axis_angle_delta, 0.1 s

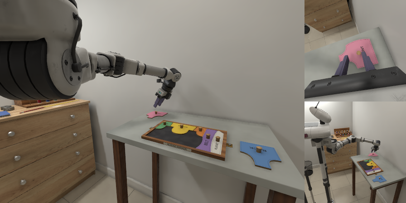R 875 210 74, -2 51 -86, 100 3 -1, 40. Base. Camera 168 -293 282, 77 60 -21, 61 -79 -1

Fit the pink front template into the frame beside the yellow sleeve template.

position: 0.9 1.5 -0.9; rotation: 0.13 -0.24 0.96 2.6
base: 0.0 0.0 0.0
